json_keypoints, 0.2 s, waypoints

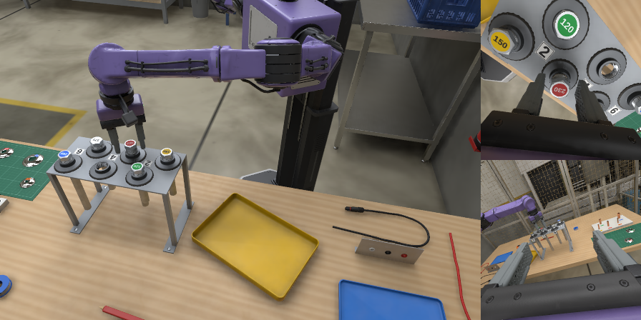R 453 -349 441, 54 84 -7, 82 -55 -18, 94. L 607 279 253, 1 0 -100, 100 -5 1, 47. Camera 608 949 780, -30 -67 -68, -92 38 3
{"right": {"points": [387.6, -449.0, 449.4, 406.1, -317.5, 451.2, 499.4, -379.7, 431.0]}, "left": {"points": [605.8, 279.1, 372.5, 640.3, 276.8, 252.7, 572.9, 280.3, 252.3]}}

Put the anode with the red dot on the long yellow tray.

{"right": {"points": [387.4, -448.8, 449.7, 405.9, -317.3, 451.4, 499.3, -379.5, 431.3]}, "left": {"points": [606.2, 278.5, 373.3, 633.5, 257.4, 253.5, 580.3, 298.9, 253.1]}}
